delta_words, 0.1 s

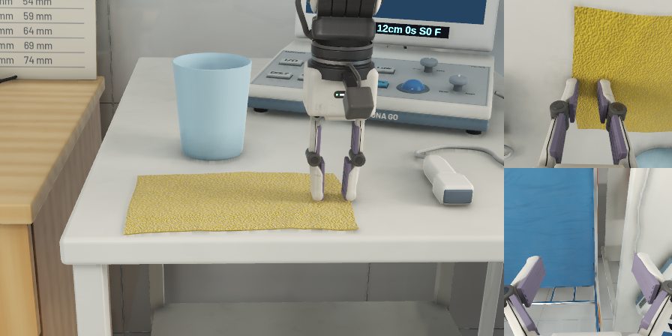R 601 127 970, 0 100 0, -100 0 -5, 96. L 96 308 773, 0 100 0, -100 0 -4, 22. Camera 326, 1 35 94, 100 -2 0

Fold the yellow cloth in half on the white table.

R right 0 tipaway 0 L down 7
